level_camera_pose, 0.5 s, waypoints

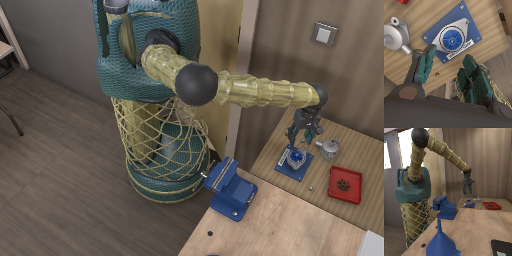R 420 1068 839, 1 100 1, -100 1 -10, 54. Base. Camera 1199, 0 77 64, 100 0 0
R605767460501600501400501490054 B500500500

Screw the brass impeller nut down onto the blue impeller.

R604779485501600501453501412054 B500500499
